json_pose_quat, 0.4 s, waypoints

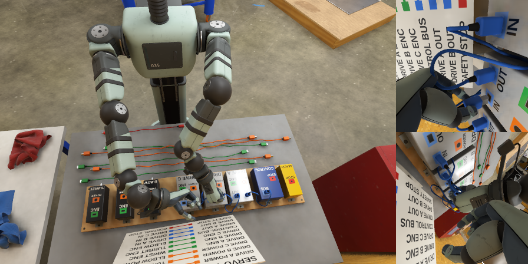R 686 64 1041, 68 66 -31, -73 58 -36, 21, tips 13 16 104, 13 62 105, 5 36 62, -8 34 56. L 623 177 932, 4 67 -75, -100 7 1, 3, tips 13 -27 104, 13 -49 106, 6 -38 53, -8 -36 47. Base. Camera 790 28 1778, -48 10 -87, 13 99 4
{"right": {"position": [0.686, 0.064, 1.041], "rotation": [0.577, -0.445, 0.676, 0.111], "gripper": 0.021, "thumb": [0.013, 0.016, 0.104], "index": [0.013, 0.062, 0.105], "middle": [0.005, 0.036, 0.062], "ring": [-0.008, 0.034, 0.056]}, "left": {"position": [0.623, 0.177, 0.932], "rotation": [0.258, -0.636, 0.685, 0.246], "gripper": 0.003, "thumb": [0.013, -0.027, 0.104], "index": [0.013, -0.049, 0.106], "middle": [0.006, -0.038, 0.053], "ring": [-0.008, -0.036, 0.047]}, "base": [0.000, 0.000, 0.000]}

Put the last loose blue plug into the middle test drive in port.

{"right": {"gripper": 0.020}, "left": {"position": [0.625, 0.178, 0.924], "rotation": [0.260, -0.638, 0.684, 0.241], "gripper": 0.000, "thumb": [0.014, -0.039, 0.100], "index": [0.015, -0.036, 0.101]}}
